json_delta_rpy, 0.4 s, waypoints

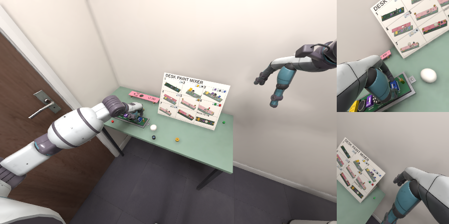R 615 -319 370, 0 0 -100, 100 0 0, 119, tips 21 -14 152, 30 130 154, 6 130 155. L 647 290 42, 2 1 -100, -98 21 -2, 13, tips 21 -36 153, 23 -82 155, 9 -55 79. Base. Head 9 48. Camera 191 12 646, 67 11 -74, 16 -99 0

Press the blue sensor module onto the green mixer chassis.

{"right": {"position": {"x": 0.8, "y": 0.2, "z": -0.2}}, "left": {"position": {"x": 0.4, "y": 0.4, "z": -0.2}, "rotation": {"roll": 0.0, "pitch": 0.1, "yaw": 0.0}, "grip": 0.00, "thumb": {"thumb_x": 1.2, "thumb_y": -9.9, "thumb_z": -2.2}, "index": {"index_x": 1.0, "index_y": 9.7, "index_z": -2.2}, "middle": {"middle_x": 0.0, "middle_y": 0.5, "middle_z": 0.7}}, "base": {"forward": 0.1, "left": 0.2, "turn_left": 0.0}, "head": {"pan": -0.1, "tilt": 0.0}}
